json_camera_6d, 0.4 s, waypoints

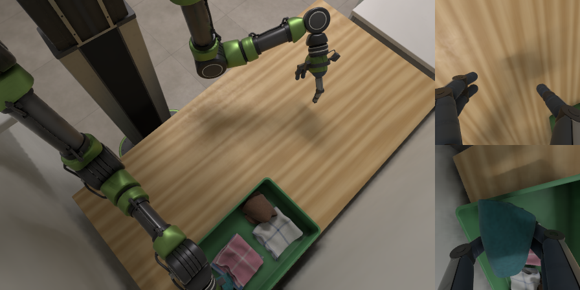R -6 427 771, 12 50 86, -55 -69 48, 23, tips 0 -20 146, 12 21 147, -12 20 147. L 330 -211 968, 5 48 87, 30 83 -47, 100, tips 0 59 145, 12 -58 146, -12 -58 146. Base. Camera 1750, 1 -33 -94
{"right": {"position": [-0.006, 0.427, 0.771], "rotation": [-0.830, 0.526, -0.187, -0.545, -0.690, 0.476], "gripper": 0.023, "thumb": [0.000, -0.020, 0.146], "index": [0.012, 0.021, 0.147], "middle": [-0.012, 0.020, 0.147]}, "left": {"position": [0.330, -0.211, 0.968], "rotation": [0.952, -0.286, 0.108, 0.302, 0.828, -0.472], "gripper": 0.100, "thumb": [0.000, 0.059, 0.145], "index": [0.012, -0.058, 0.146], "middle": [-0.012, -0.058, 0.146]}, "base": [0.000, 0.000, 0.000]}

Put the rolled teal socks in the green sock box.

{"right": {"position": [0.000, 0.430, 0.783], "rotation": [-0.829, 0.526, -0.188, -0.545, -0.690, 0.476], "gripper": 0.019, "thumb": [0.000, -0.017, 0.145], "index": [0.012, 0.019, 0.147], "middle": [-0.012, 0.018, 0.146]}, "left": {"position": [0.330, -0.211, 0.968], "rotation": [0.952, -0.285, 0.108, 0.302, 0.828, -0.472], "gripper": 0.100, "thumb": [0.000, 0.059, 0.145], "index": [0.012, -0.058, 0.146], "middle": [-0.012, -0.058, 0.146]}, "base": [0.000, 0.000, 0.000]}
